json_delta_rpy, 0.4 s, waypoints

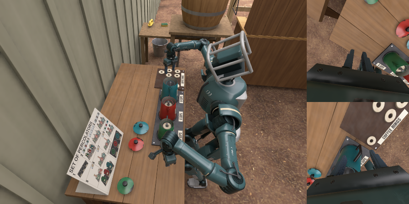R 361 -372 205, 0 1 -100, -70 -71 0, 69. L 330 429 223, 1 0 -100, 36 -93 0, 24. Base. Camera 347 860 1103, 8 -69 -72, -99 -12 0

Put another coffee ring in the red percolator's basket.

{"right": {"position": {"x": 5.5, "y": -118.1, "z": -84.6}, "rotation": {"roll": -0.7, "pitch": -0.4, "yaw": -3.4}}, "left": {"position": {"x": 0.1, "y": 0.1, "z": -0.1}, "grip": 0.22}, "base": {"forward": 0.0, "left": -0.1, "turn_left": 0.0}}
